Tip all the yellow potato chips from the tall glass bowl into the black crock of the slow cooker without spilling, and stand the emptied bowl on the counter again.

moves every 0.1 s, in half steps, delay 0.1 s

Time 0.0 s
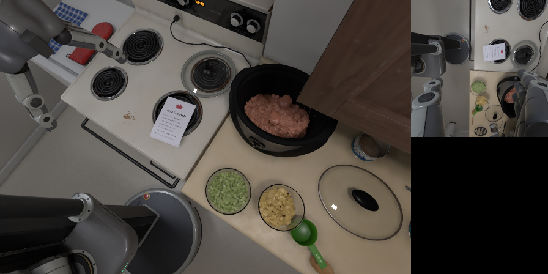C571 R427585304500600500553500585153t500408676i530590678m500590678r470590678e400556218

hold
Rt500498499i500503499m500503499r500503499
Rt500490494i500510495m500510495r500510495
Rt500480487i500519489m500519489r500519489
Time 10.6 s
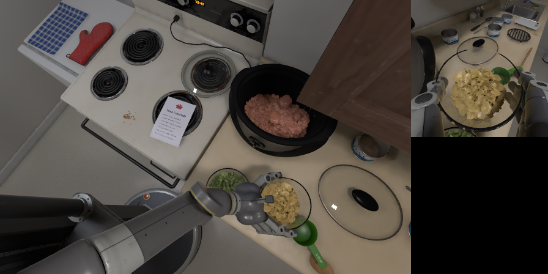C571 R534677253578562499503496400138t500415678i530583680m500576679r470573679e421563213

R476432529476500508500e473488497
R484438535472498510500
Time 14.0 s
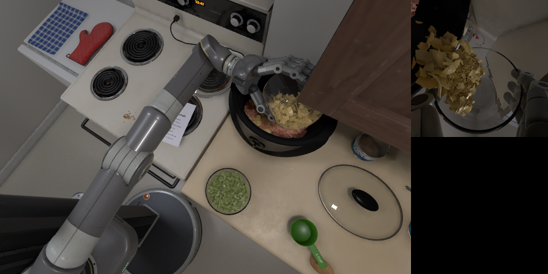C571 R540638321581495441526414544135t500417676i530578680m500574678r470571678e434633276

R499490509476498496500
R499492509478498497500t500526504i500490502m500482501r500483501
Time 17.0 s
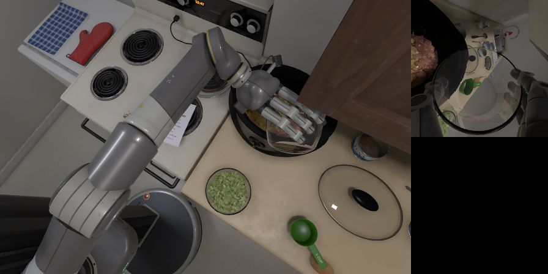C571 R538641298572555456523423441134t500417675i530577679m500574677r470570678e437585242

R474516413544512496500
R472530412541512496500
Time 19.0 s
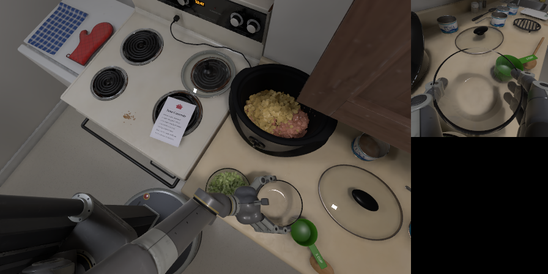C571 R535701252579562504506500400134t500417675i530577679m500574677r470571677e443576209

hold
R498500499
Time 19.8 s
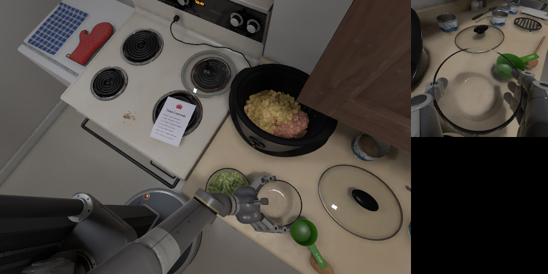C571 R535702252579562504506500400136t500416675i530578679m500575677r470572678e444577209

R496498499t500498500i500503500m500503500r500503500
R496496499t500497500i500504500m500505500r500505500
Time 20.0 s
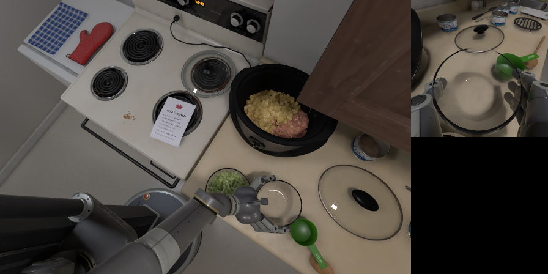C571 R535702252579562504506500400140t500414675i530580679m500577677r470573678e444577209

R494492498t500492501i500513498m500511501r500517500
R491486499t500487497i500520493m500516497r500520497
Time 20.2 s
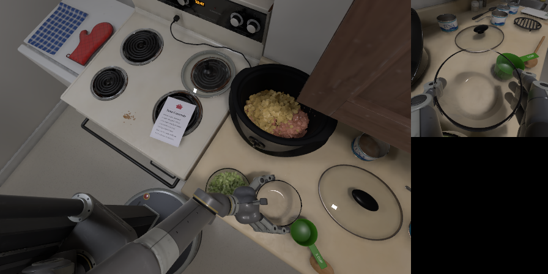C571 R534702252579562504506500400146t500412675i530583679m500580677r470577678e443576209

R481476499t500487495i500517493m500517495r500518495
R469464499t500489493i500508496m500512495r500512495
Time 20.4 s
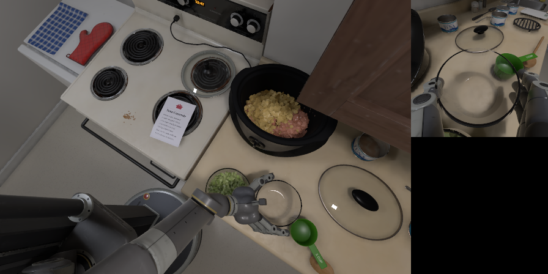C571 R533700252579561504506500400153t500403674i530596675m500591676r470591676e440574209

R461452498t500494496r500507497
R455442499t500498499
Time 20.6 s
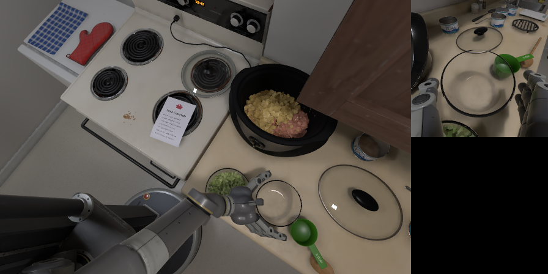C571 R529695251579561505506500400153t500398670i530601672m500599673r470599673e434569208

R453438498
R452436497
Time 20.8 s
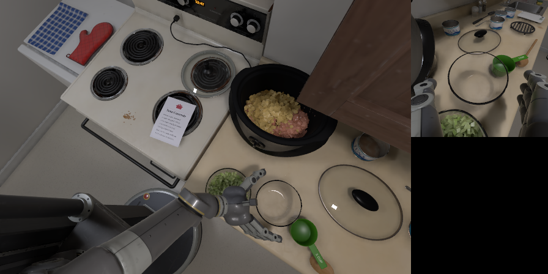C571 R524688251579561505506500400153t500396669i530601672m500600672r470600673e426564207

R452436497
R456442497
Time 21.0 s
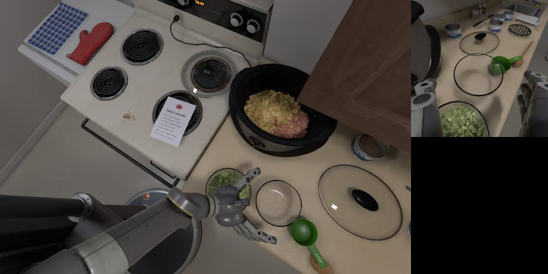C571 R518681251579561505506500400153t500397670i530601672m500600672r470600673e416560207

R468458498
R481474499
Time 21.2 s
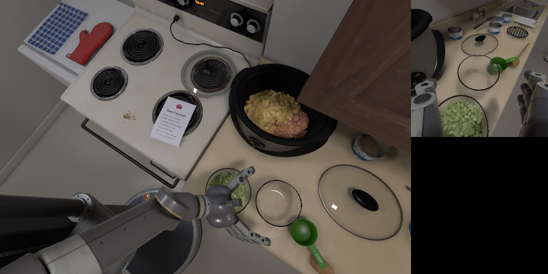C571 R514675251579561505506500400153t500397670i530601672m500600672r470600673e409557206

R493488500
hold
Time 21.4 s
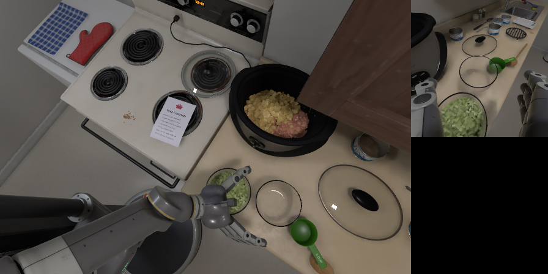C571 R512673251579561505506500400153t500397670i530601672m500600672r470600673e407556206

R500500500
hold
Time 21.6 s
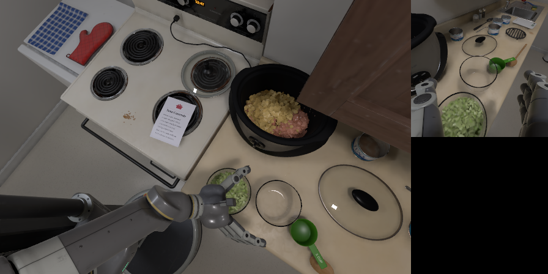C571 R512673251579561505506500400153t500397670i530601672m500600672r470600673e407556206

hold
hold
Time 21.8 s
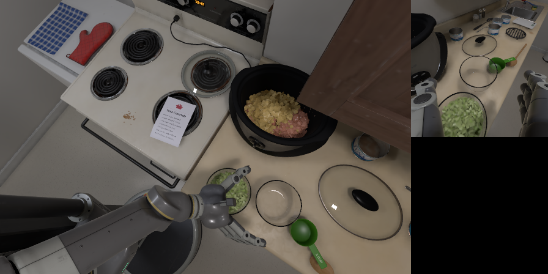C571 R512673251579562504506500400153t500397670i530601672m500600672r470600673e407556206

hold
hold
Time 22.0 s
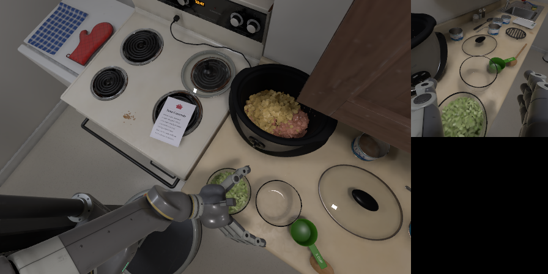C571 R512673251579562504506500400153t500397670i530601672m500600672r470600673e407556206

hold
hold
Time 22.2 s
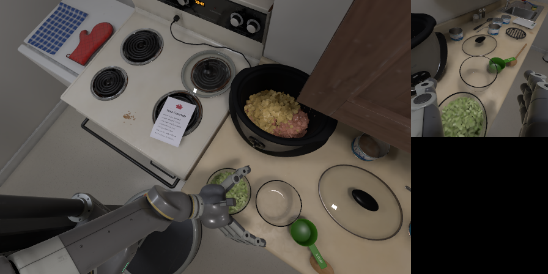C571 R512673251579562504506500400153t500397670i530601672m500600672r470600673e407556206

hold
hold
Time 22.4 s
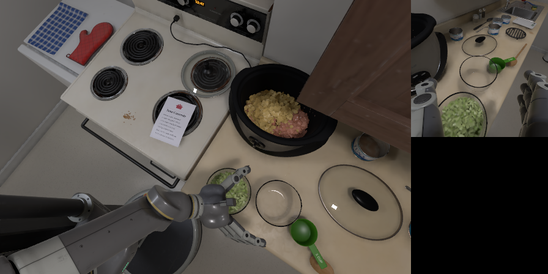C571 R512673251579562504506500400153t500397670i530601672m500600672r470600673e407556206

hold
hold
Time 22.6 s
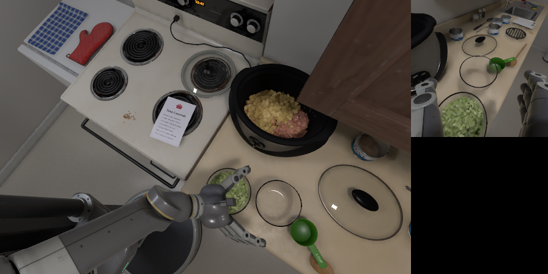C571 R512673251579562504506500400153t500397670i530601672m500600672r470600673e407556206

hold
hold
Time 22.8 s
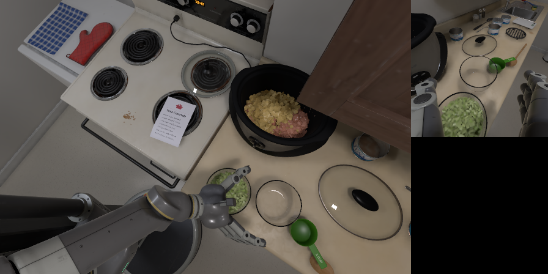C571 R512673251579562504506500400153t500397670i530601672m500600672r470600673e407556206

hold
hold
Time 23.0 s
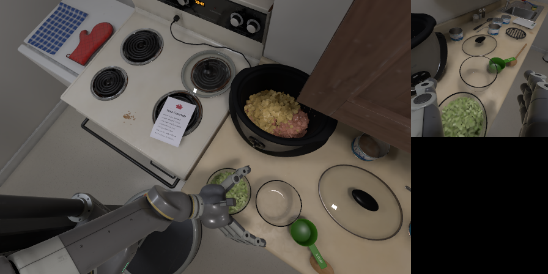C571 R512673251579562504506500400153t500397670i530601672m500600672r470600673e407556206

done
